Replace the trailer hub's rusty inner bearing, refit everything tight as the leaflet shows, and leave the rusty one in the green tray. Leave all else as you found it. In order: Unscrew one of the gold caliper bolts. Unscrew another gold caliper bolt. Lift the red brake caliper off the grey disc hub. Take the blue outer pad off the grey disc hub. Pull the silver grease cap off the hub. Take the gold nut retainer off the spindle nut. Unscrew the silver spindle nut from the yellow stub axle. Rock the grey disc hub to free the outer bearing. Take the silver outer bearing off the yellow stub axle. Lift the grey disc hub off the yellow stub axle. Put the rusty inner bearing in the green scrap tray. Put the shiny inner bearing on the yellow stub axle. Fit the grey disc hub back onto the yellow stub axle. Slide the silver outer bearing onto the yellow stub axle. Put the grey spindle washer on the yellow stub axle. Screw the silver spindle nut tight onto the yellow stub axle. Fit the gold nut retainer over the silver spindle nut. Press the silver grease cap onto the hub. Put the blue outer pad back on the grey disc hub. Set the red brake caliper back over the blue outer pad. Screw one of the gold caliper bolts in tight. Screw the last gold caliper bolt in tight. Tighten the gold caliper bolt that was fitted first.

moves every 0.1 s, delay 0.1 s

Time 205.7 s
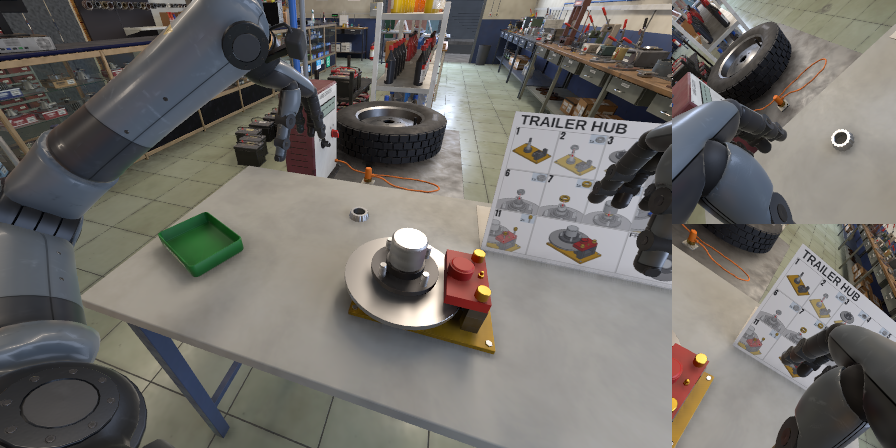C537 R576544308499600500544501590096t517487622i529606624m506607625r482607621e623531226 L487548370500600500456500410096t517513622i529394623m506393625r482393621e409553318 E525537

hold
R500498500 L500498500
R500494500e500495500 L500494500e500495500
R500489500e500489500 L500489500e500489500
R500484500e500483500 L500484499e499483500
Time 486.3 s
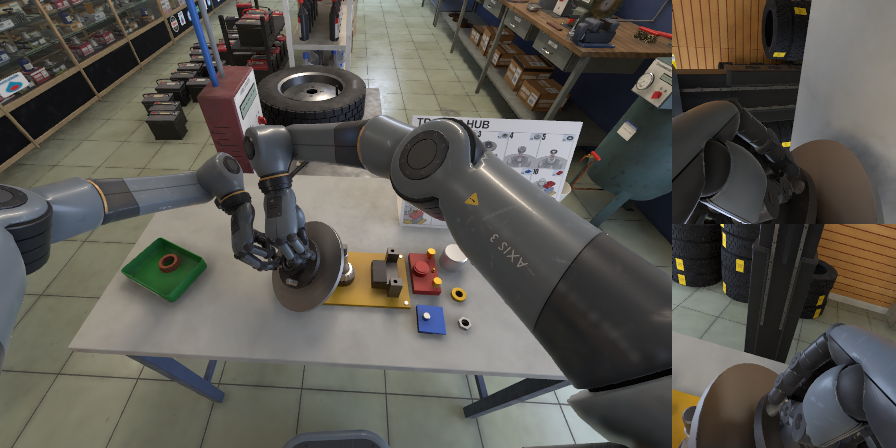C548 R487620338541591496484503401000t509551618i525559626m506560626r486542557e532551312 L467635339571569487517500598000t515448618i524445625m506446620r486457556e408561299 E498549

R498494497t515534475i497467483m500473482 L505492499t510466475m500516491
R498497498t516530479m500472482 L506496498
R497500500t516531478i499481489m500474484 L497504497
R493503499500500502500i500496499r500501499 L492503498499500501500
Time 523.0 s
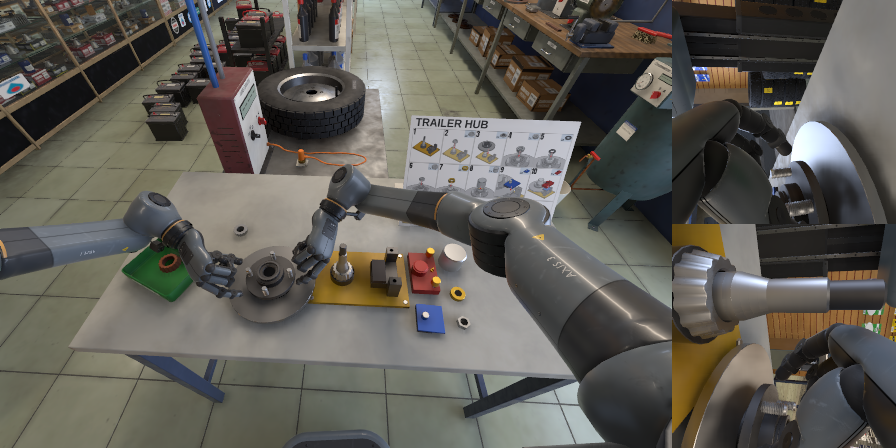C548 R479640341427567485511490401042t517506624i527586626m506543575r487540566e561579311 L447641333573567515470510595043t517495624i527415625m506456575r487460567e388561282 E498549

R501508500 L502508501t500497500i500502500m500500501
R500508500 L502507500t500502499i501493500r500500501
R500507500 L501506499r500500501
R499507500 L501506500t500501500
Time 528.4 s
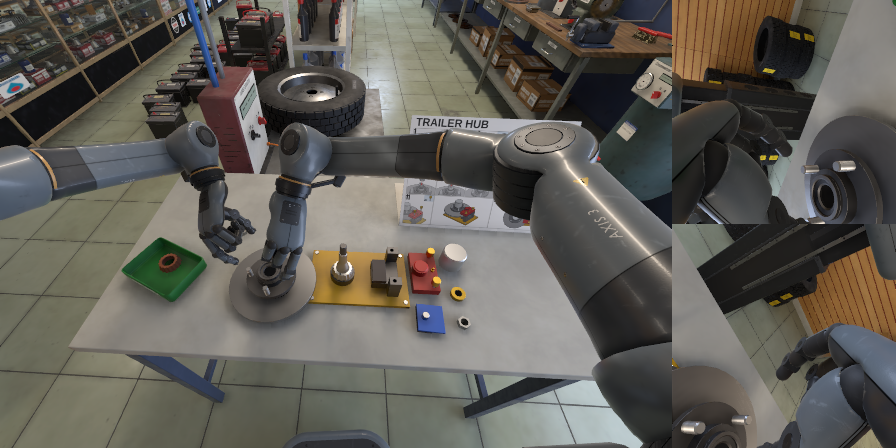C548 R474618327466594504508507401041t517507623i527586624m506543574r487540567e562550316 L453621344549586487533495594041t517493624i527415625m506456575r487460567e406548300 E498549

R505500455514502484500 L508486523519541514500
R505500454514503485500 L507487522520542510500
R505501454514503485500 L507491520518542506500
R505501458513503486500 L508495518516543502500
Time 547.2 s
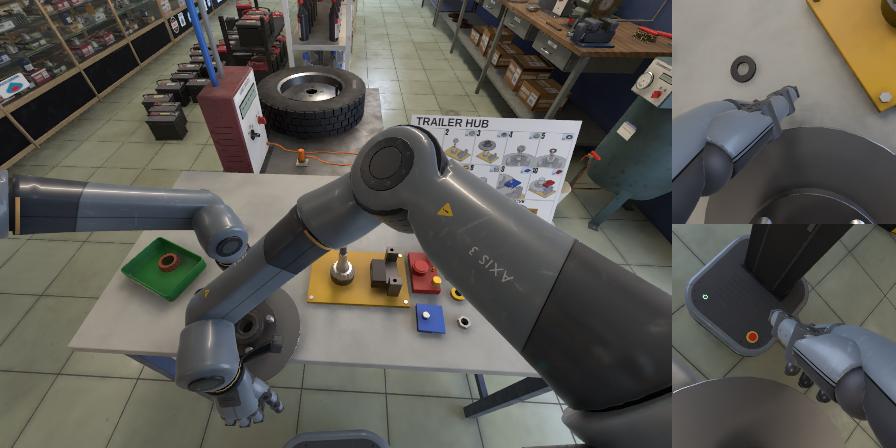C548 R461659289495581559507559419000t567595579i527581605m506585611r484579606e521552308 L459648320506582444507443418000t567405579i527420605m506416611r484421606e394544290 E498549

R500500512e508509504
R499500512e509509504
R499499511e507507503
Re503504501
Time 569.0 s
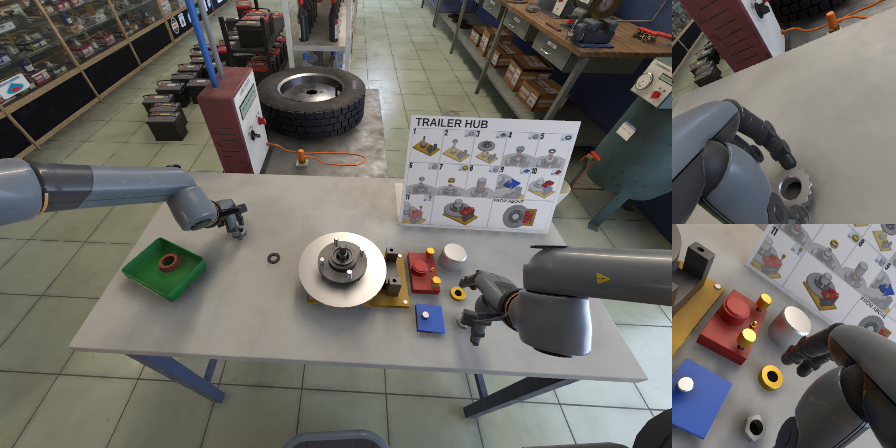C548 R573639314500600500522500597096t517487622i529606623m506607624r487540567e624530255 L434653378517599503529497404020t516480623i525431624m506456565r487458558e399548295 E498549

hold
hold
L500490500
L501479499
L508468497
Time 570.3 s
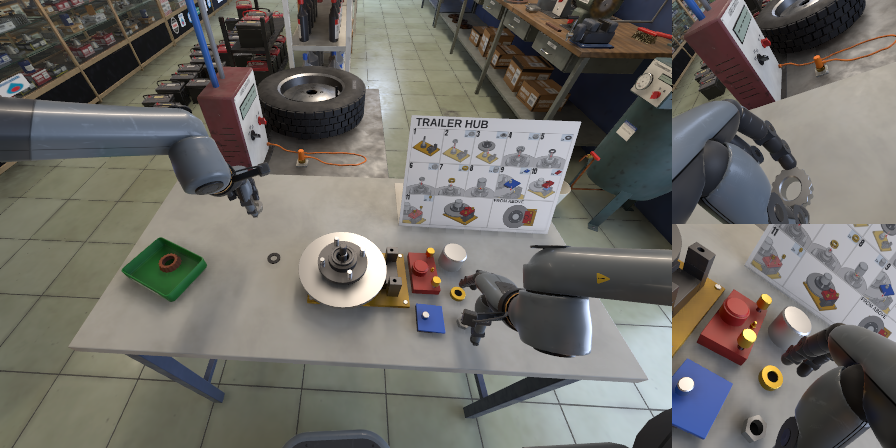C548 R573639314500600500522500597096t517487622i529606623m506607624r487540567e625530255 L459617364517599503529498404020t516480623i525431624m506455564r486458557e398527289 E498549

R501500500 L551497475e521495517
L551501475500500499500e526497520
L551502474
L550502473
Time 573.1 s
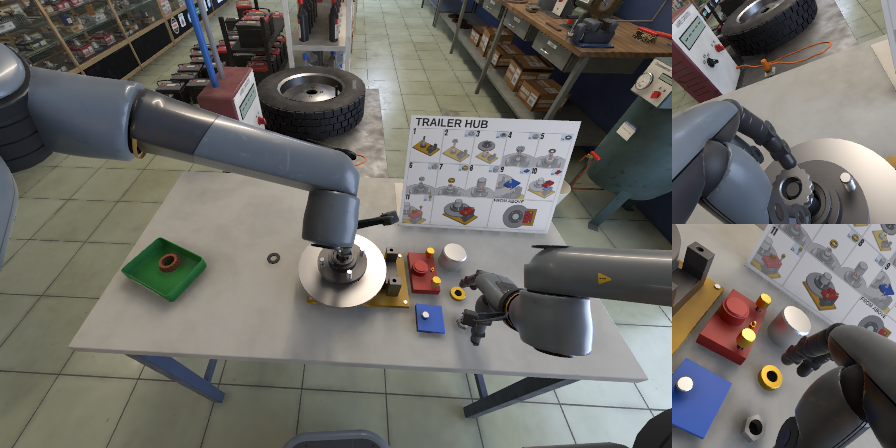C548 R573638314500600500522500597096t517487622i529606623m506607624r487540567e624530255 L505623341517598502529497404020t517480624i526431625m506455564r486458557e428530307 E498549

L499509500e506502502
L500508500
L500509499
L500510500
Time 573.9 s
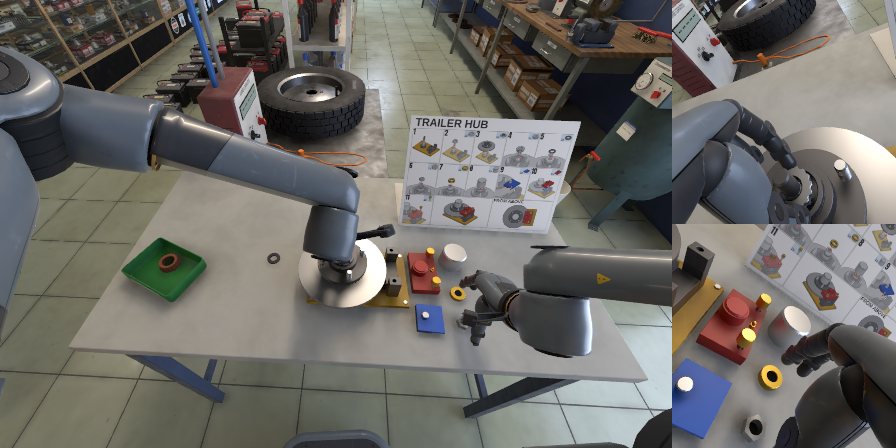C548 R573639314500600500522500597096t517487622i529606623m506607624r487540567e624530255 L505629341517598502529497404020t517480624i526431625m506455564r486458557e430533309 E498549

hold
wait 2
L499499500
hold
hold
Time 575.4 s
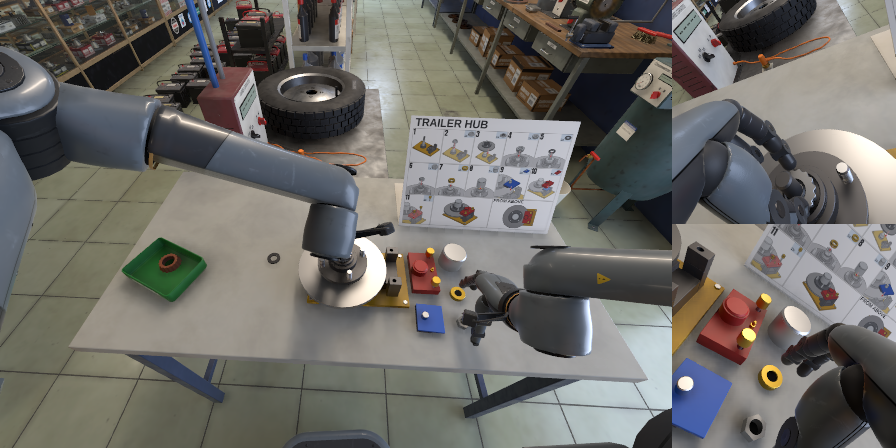C548 R573639314500600500522500597096t517487622i529606623m506607624r487540567e624530255 L505629342518598502529497404015t519474622i526430625m506455564r486458557e429532308 E498549

Lt498519501i501488500m500501507r500501505
Lt497520500m500501507r500501505
Lt498511500m500500506r500501505
Lt499500500m500500504r500501505
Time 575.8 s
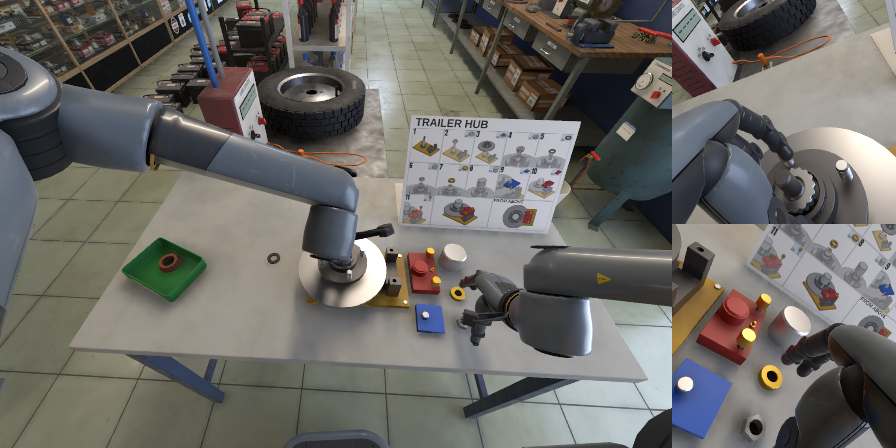C548 R573639314500600500522500597096t517487622i529606623m506607624r487540567e624530255 L504629341517598502529497404040t517494623i527419625m506457572r487459563e429532308 E498549

Lt500496500
L500494500t500496500m500500502
L500483500
L500476500
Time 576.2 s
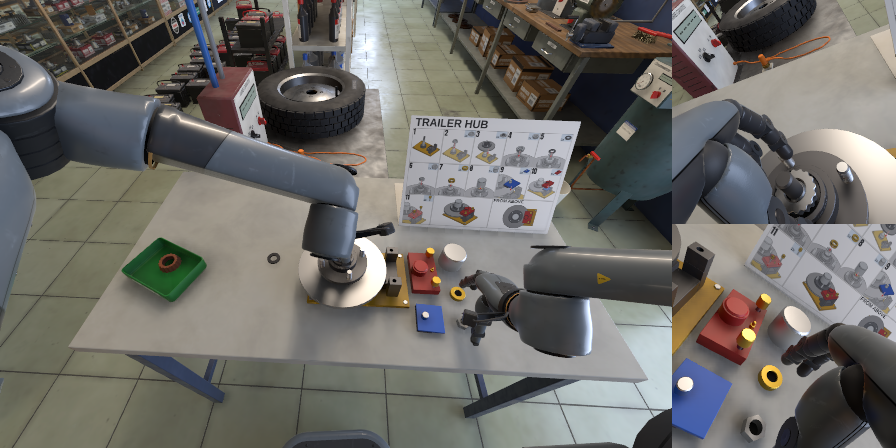C548 R573639314500600500522500597096t517487622i529606623m506607624r487540567e624530255 L504626341517598502529497404036t517490623i527418625m506457575r487460566e428531308 E498549

L500474499
L500480499
L500491500
hold
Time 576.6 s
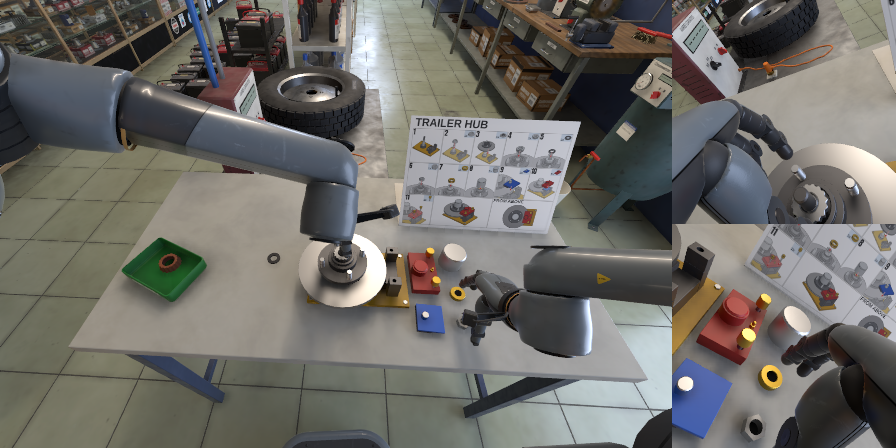C548 R573639314500600500522500597096t517487622i529606623m506607624r487540567e624530255 L504618341517598502529497404036t517490623i527418625m506457575r487460566e426526306 E498549

hold
hold
L479500506500499503500
L458500513500499505500
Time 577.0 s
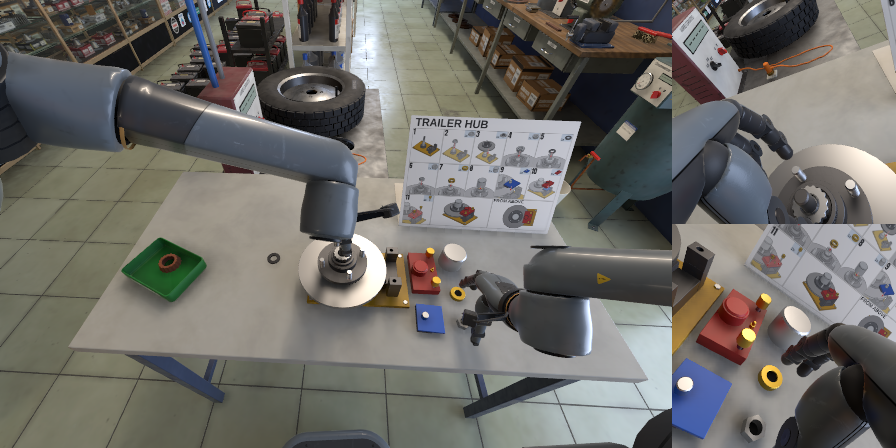C548 R573639314500600500522500597096t517487622i529606623m506607624r487540567e624530255 L501618343515599502529498404036t517490623i527418625m506457575r487460566e424526305 E498549

L448504516499500507500
L445509516498500510500
L449517516498500509500
L457525515499500507500
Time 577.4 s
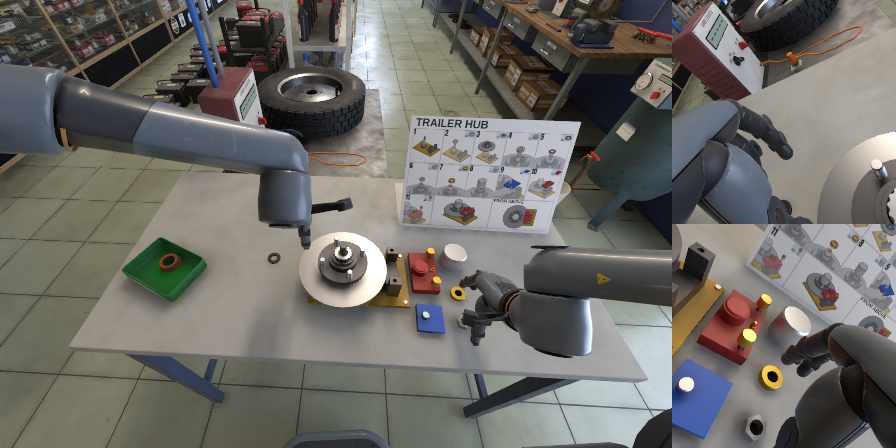C548 R574639314500600500522500597096t517487622i529606623m506607624r487540567e625530255 L478622350504600500529499404036t517490623i527418625m506457575r487460566e413526300 E498549

L465532511
L472537509500500502500
L475540507e498518504
L478538506e499517504
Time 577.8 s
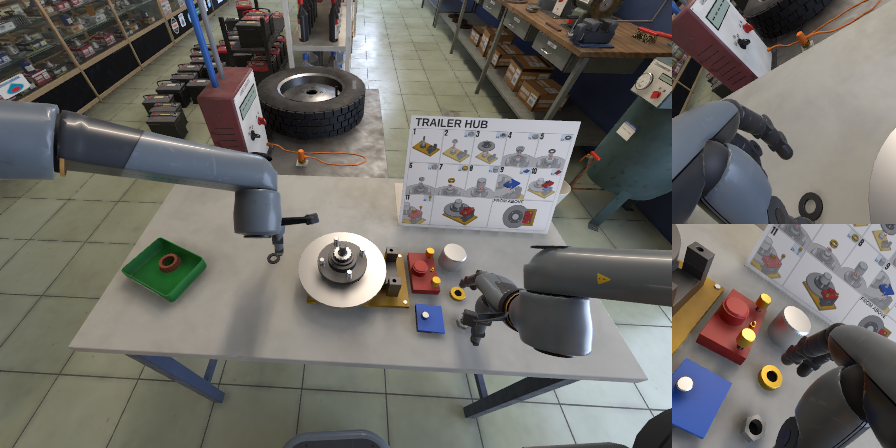C548 R573638314500600500522500597096t517487622i529606623m506607624r487540567e625530255 L465638354500600499529499404036t517490623i527418625m506457575r487460566e410533300 E498549

L486522504
L496507501
hold
hold
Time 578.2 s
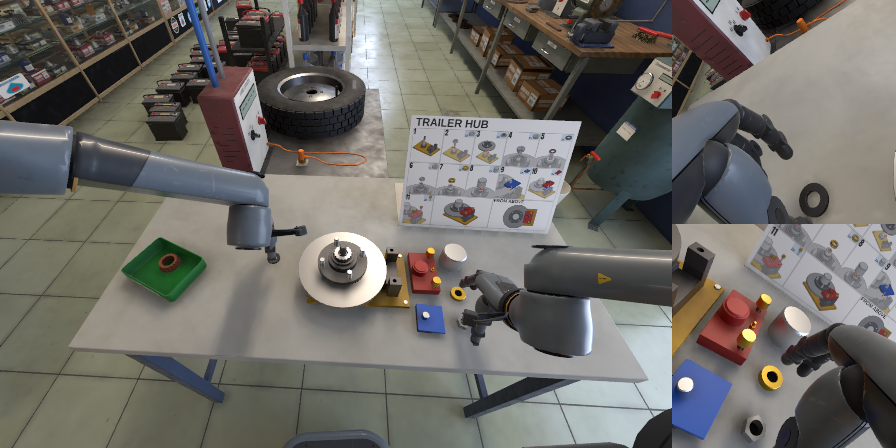C548 R573638314500600500522500597096t517487622i529606623m506607624r487540567e624530255 L461644355500600500529500404036t517490623i527418625m506457575r487460566e409536301 E498549

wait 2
Li500498501
Lt500505501i501493501
Lt500513501i501485501
Lt500519499i502481499
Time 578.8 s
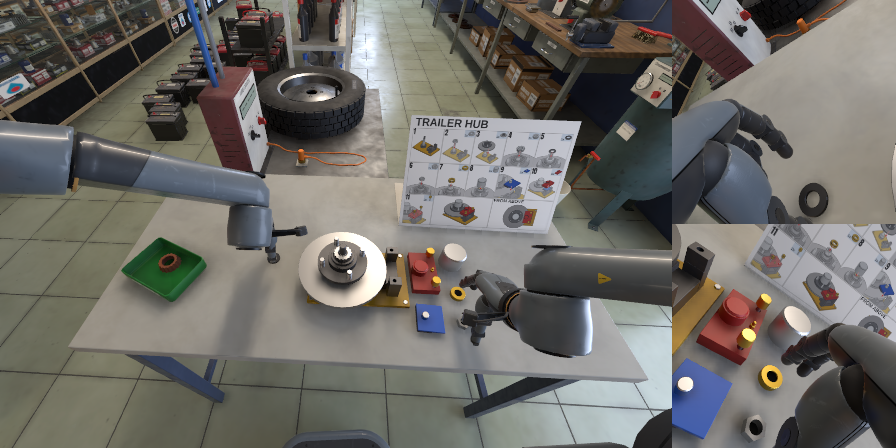C548 R573638314500600500522500597096t517487622i529606623m506607624r487540567e624530255 L461644355500600500529500404042t517493624i527413626m506457575r487460566e409536301 E498549

Lt500517498i501485498
hold
hold
hold
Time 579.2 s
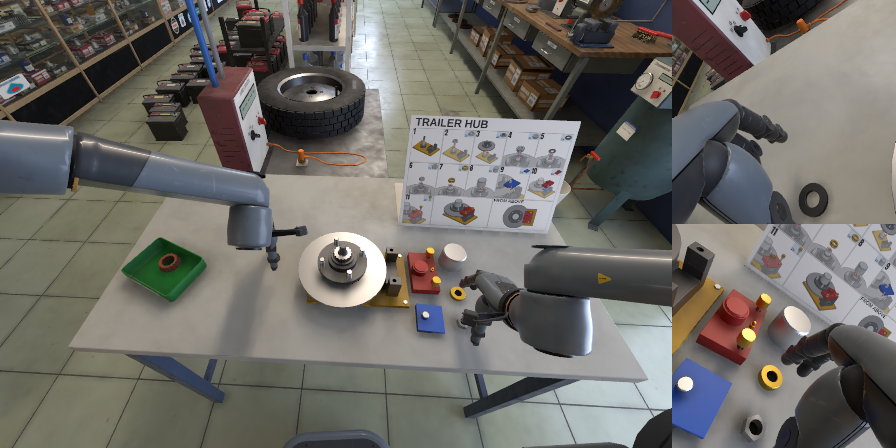C548 R573638314500600500522500597096t517487622i529606623m506607624r487540567e625530255 L461644355500600500529500404070t516513622i529396624m506457575r487460566e409536301 E498549

hold
L499502500t500491502i499506501
L499504500t500485502i499511501
L500505499i499510500
L500505499i499507498
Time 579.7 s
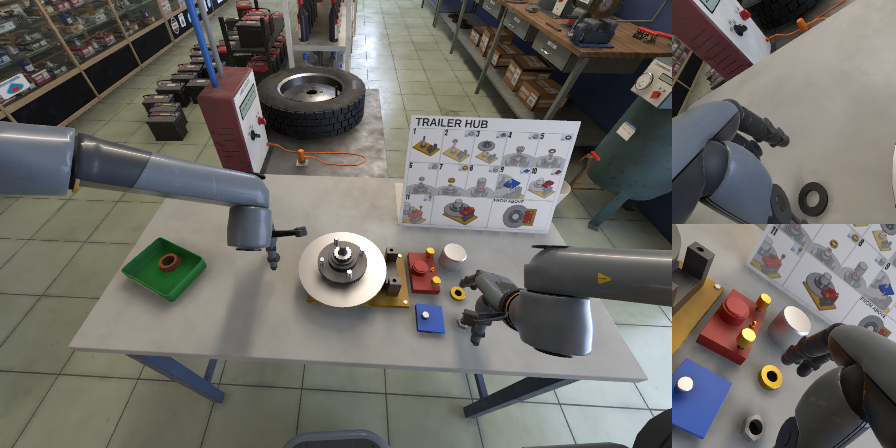C548 R573638314500600500522500597096t517487622i529606623m506607624r487540567e624530255 L461645355500600500529500404055t516503624i528406626m506457575r487460566e410537301 E498549

L500505500i499507493
L500505500t500498496i499511486
L499505500t500493491i499511486
L499505499t501488484i500503493
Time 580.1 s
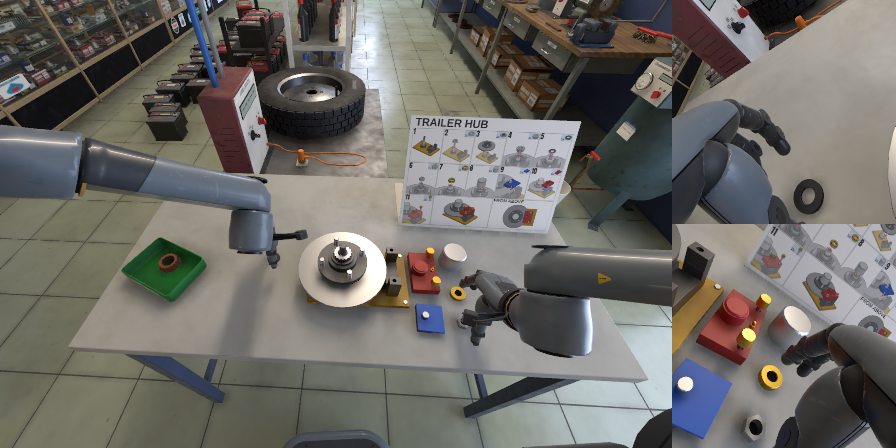C548 R573638314500600500522500597096t517487622i529606623m506607624r487540567e624530255 L461647355500600500529500404041t517495622i527420615m506457575r487460566e410538302 E498549

L499505499t501490487i500503497
L500505500t500499501i500502498m500500499
L500505500t500503502i500501498m500499500
L500505500t500499497i500500499
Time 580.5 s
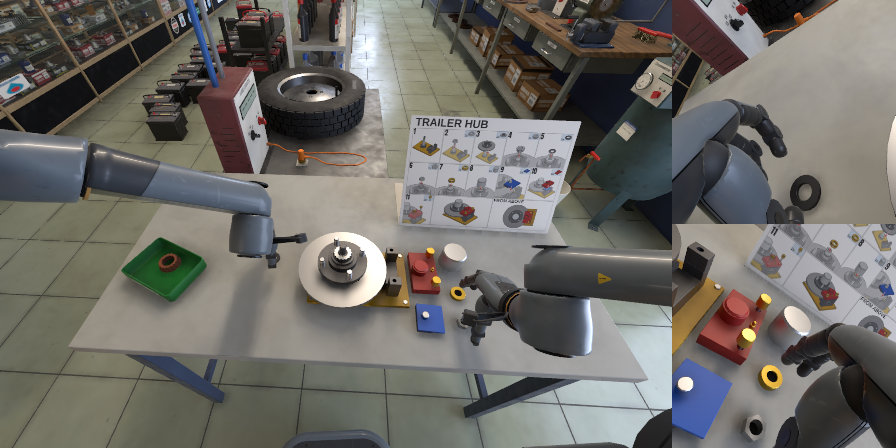C548 R573638314500600500522500597096t517487622i529606623m506607624r487540567e625530255 L461649355500600500529500404029t517486613i527424609m506457575r487460566e410540302 E498549

L500505499t500493494i500504499m500500499r500500499
L500505499t500498496i500501500m500501500r500500501
L499505500t500500501i500502500r500500501
L499505500t500501500i500498501m500500501
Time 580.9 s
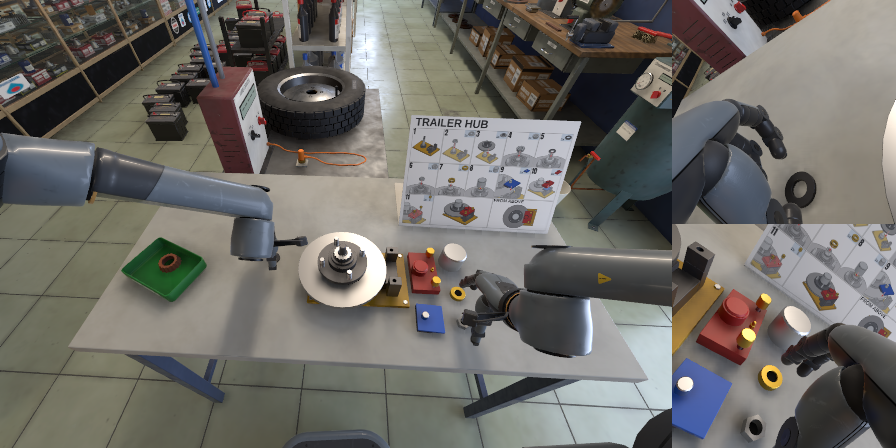C548 R573638314500600500522500597096t517487622i529606623m506607624r487540567e624530255 L461652355500600500529500404025t517483608i527426608m506457575r487460567e411541303 E498549

L500505499
L500504499
L500502500
L500501500
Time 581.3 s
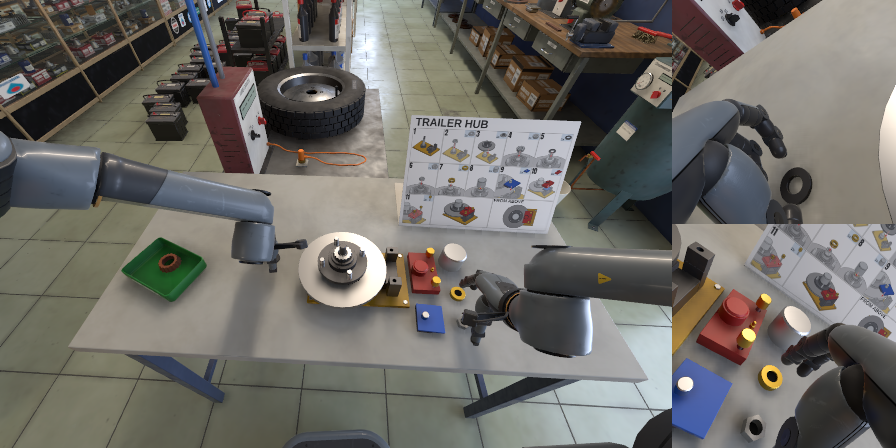C548 R573638314500600500522500597096t517487622i529606623m506607624r487540567e624530255 L461654354500600500529500404026t518483608i527424609m506456575r487460567e411542303 E498549

hold
hold
L500502500
L500505500
L501506500
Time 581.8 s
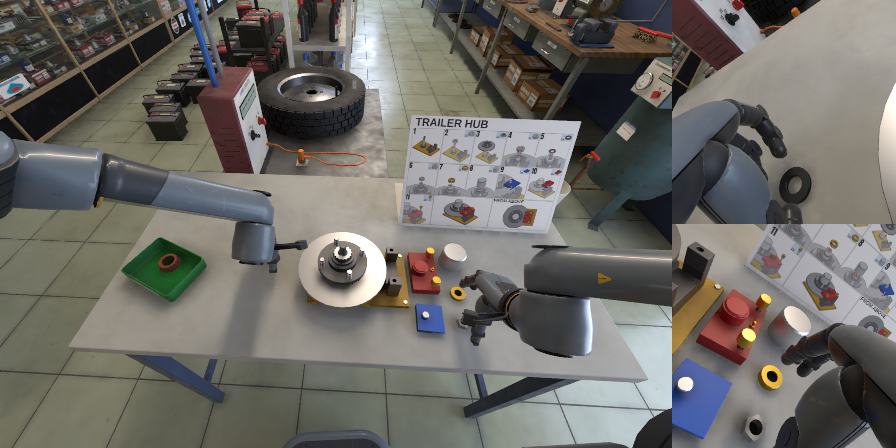C548 R573638314500600500522500597096t517487622i529606623m506607624r487540567e624530255 L461654354500600500529500404026t518483608i527424609m506456575r487460567e411543303 E498549

L501506500
L501505501
L500505500
L500503500
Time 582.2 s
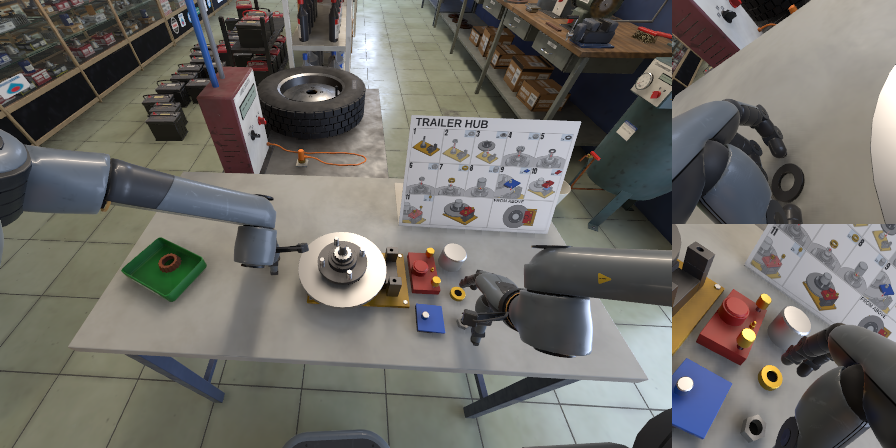C548 R573638314500600500522500597096t517487622i529606623m506607624r487540567e624530255 L461657355500600500529500404026t518483608i527424609m506456575r487460567e412545304 E498549

hold
hold
Lt500497500i500503500
Lt500495500i500505500
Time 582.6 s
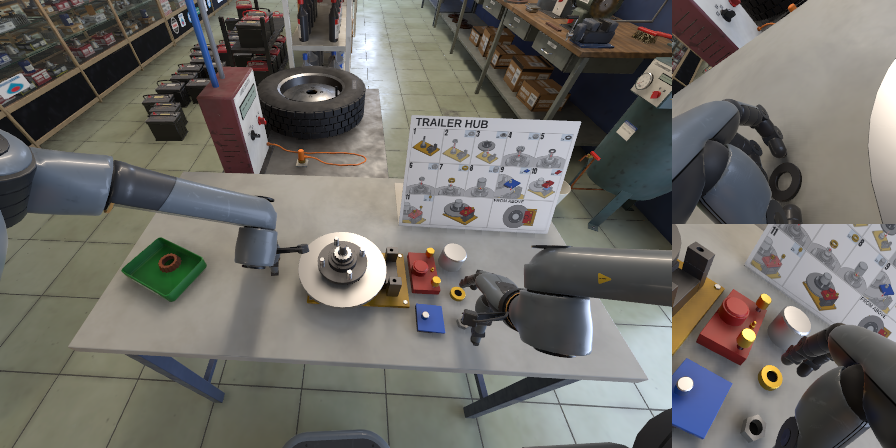C548 R573638314500600500522500597096t517487622i529606623m506607624r487540567e624530255 L461657355500600500529500404026t518483608i527425609m506456575r487460567e412545304 E498549

Li500505500
Lt500497500i500505500
Lt500498500i500505500
Lt500498500i500505500
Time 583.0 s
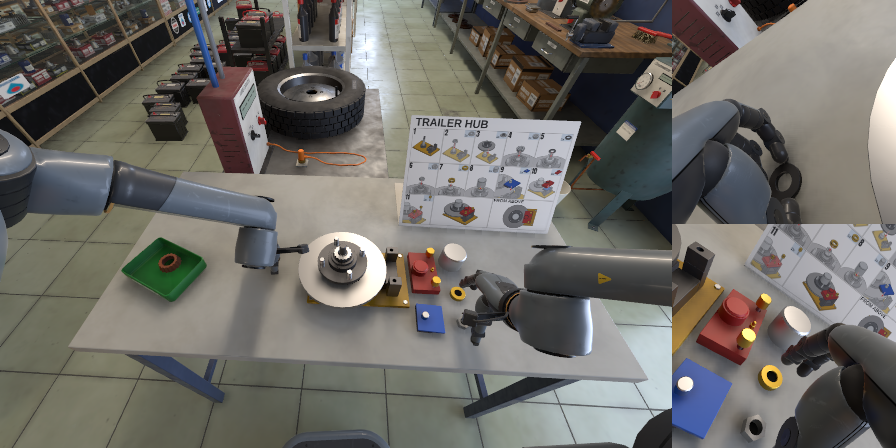C548 R573638314500600500522500597096t517487622i529606623m506607624r487540567e624530255 L461657355500600500529500404017t518478608i526431609m506456575r487460567e412545304 E498549

Lt500498500i500505500
Lt500497500i500505500
Lt500499499i500502499m500500499r500500499
Lt500497498i500503497m500500497r500500497
hold
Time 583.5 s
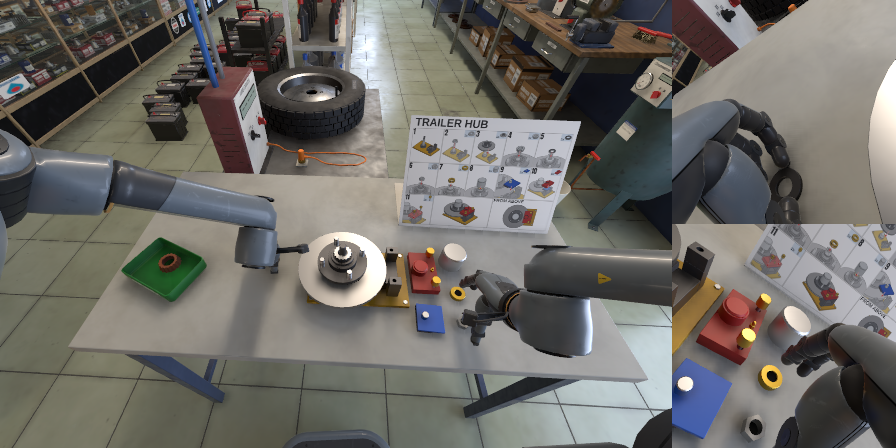C548 R573638314500600500522500597096t517487622i529606623m506607624r487540567e624530255 L461657355500600500529500404015t517477608i526434609m506456574r487460566e412545304 E498549

Lt500495498i499506498m500500497r500500497
Lt501496499m500500497r500500497
hold
Lm500500497r500500497
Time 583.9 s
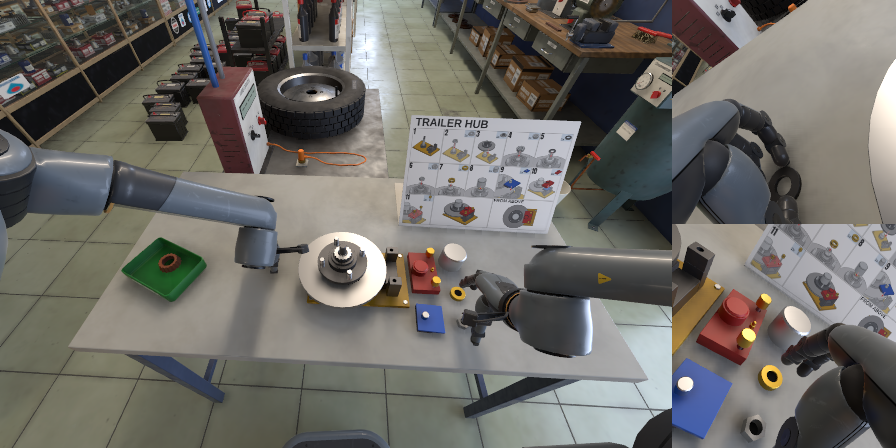C548 R573638314500600500522500597096t517487622i529606623m506607624r487540567e624530255 L461657355500600500529500404015t517476608i526433610m506456570r487460562e412545304 E498549

hold
L500497500m500500497r500499497
L500492500
L501483500
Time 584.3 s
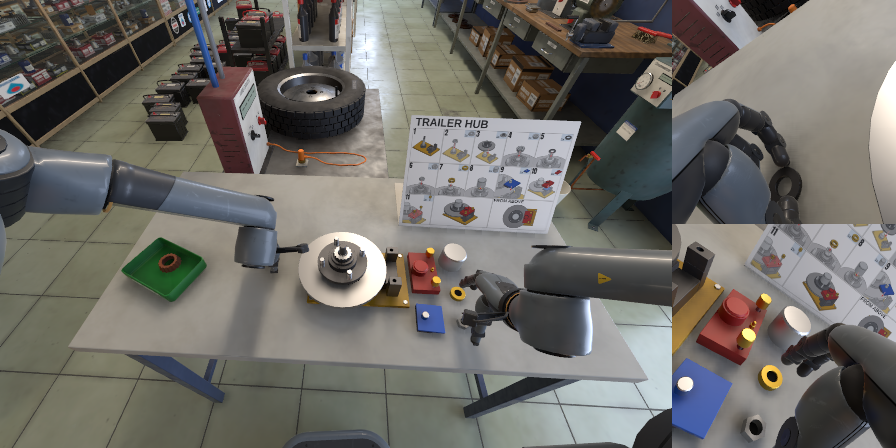C548 R573639314500600500522500597096t517487622i529606623m506607624r487540567e624530254 L461656355500600500529500404015t517476608i526434610m506456567r487459559e412544304 E498549

L502475499m500499498r500499499
L504466498
L505459498
L506456498
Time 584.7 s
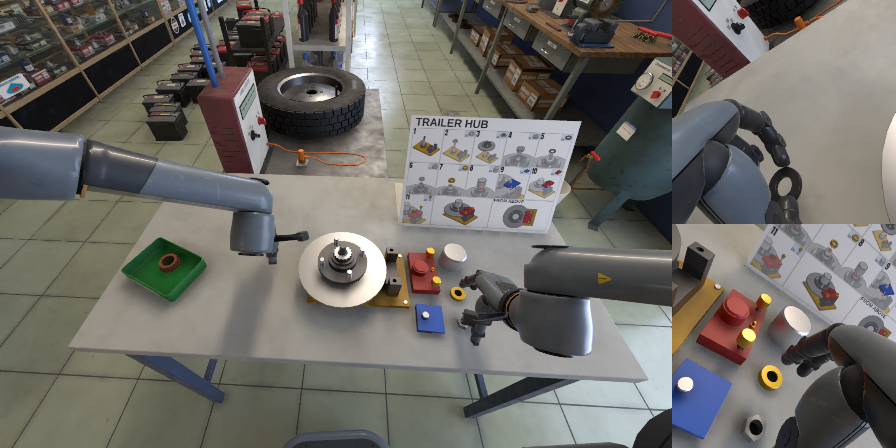C548 R573639314500600500522500597096t517487622i529606623m506607624r487540567e624530255 L463642354500600500529500404015t517476608i526434610m506455565r487458558e409535300 E498549

L507456498
L512458496e499476491
L518463494e505479495
L529475491e514487504
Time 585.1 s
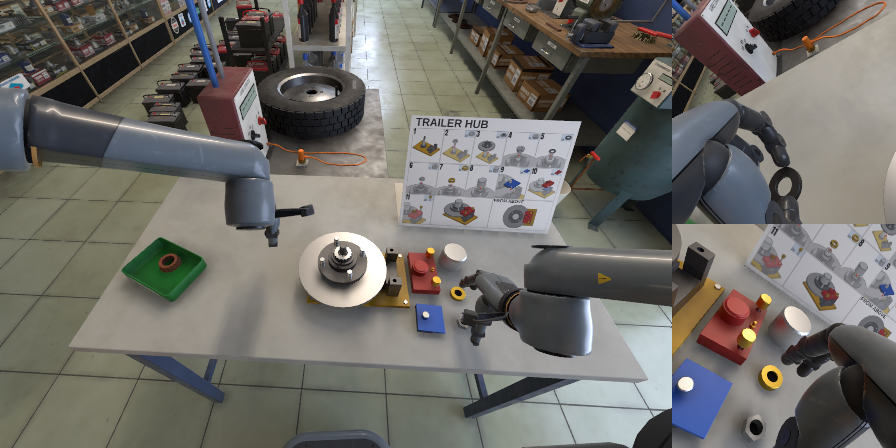C548 R574638314500600500522500597096t517487622i529606623m506607624r487540567e625530255 L468624352500600500529500404015t517476608i526434610m506455565r487458558e409525297 E498549

L538487489e522494512
L543496488e528498516
L544500488
L543502487
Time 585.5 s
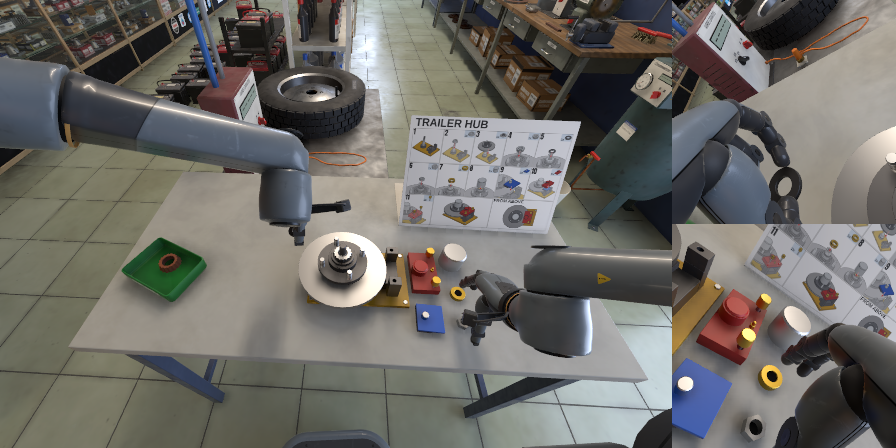C548 R573639314500600500522500597096t517487622i529606623m506607624r487540567e624530254 L485620347499600500529500404015t517476608i526434610m506455565r487458558e420524303 E498549

L542502486
L542502486500500499500
L540502488
L525502492
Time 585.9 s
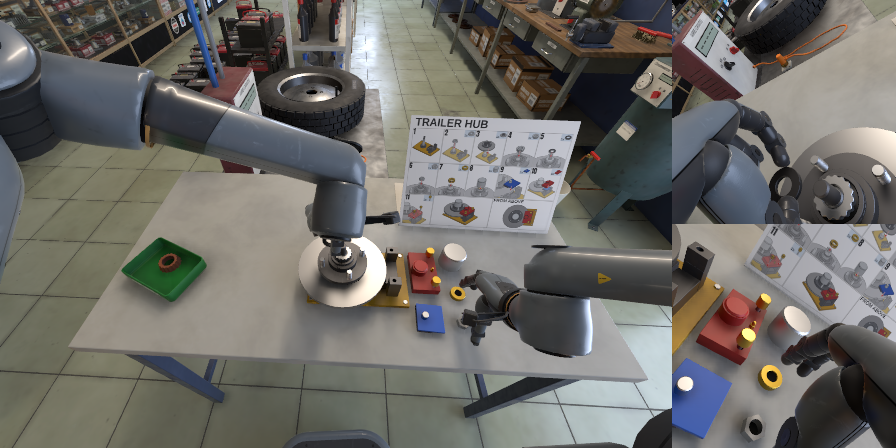C548 R573638314500600500522500597096t517487622i529606623m506607624r487540567e624530255 L503621341500600500530500404015t517476608i526434610m506455565r487458558e435527308 E498549

L508501497
hold
hold
hold
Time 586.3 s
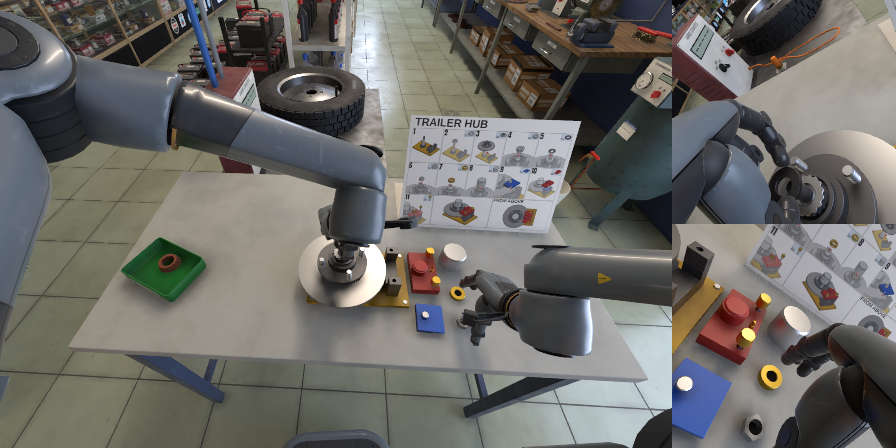C548 R573638314500600500522500597096t517487622i529606623m506607624r487540567e625530255 L505622341500600500529500404015t517476609i526434610m506455565r487458558e437527309 E498549

hold
L501502502
L500504503
L499506502
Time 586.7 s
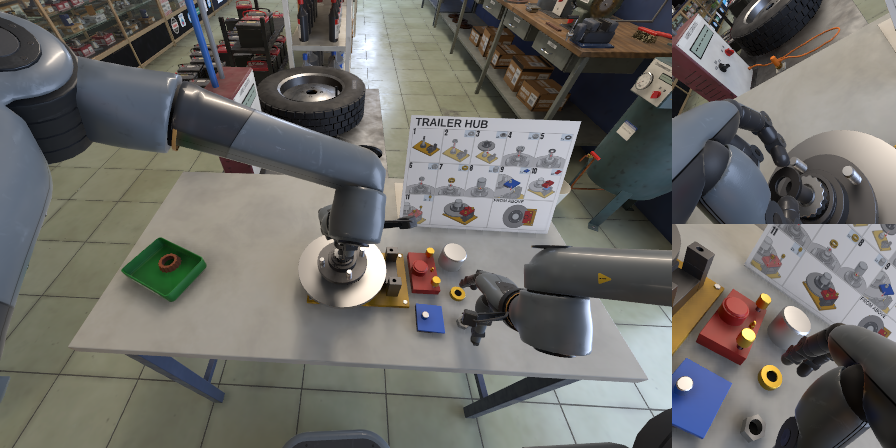C548 R573639314500600500522500597096t517487622i529606623m506607624r487540567e624530255 L505623341500600500529500404015t517476609i526434610m506455565r487458558e437528309 E498549

L499506502
L500506501
L500506500
L500507500
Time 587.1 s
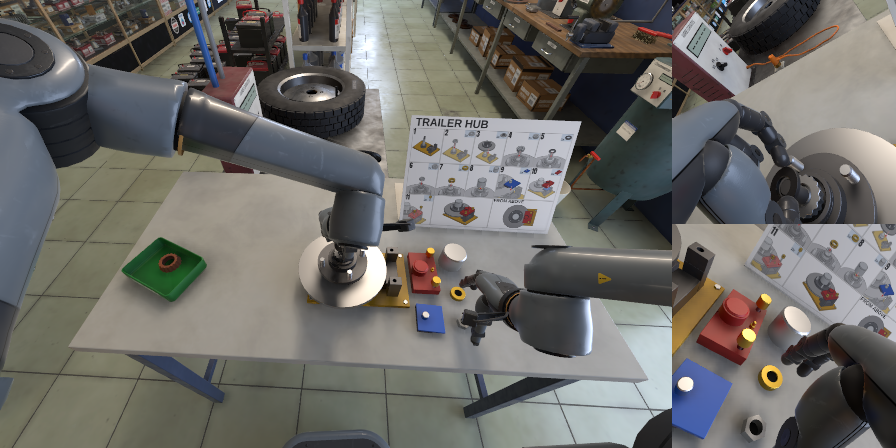C548 R573638314500600500522500597096t517487622i529606623m506607624r487540567e624530255 L505625342500600500529500404015t517476609i526434610m506455565r487458558e438530310 E498549

L499508501
L499510501
L498512501
L498512500
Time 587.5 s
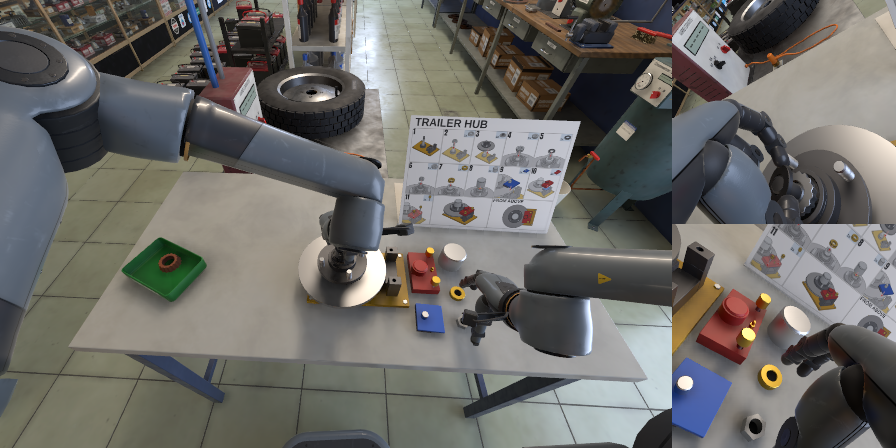C548 R573639314500600500522500597096t517487622i529606623m506607624r487540567e624530255 L506628342500600500529500404015t518476608i526435609m506455565r487458558e438532310 E498549

L498509501
L498505500
hold
hold
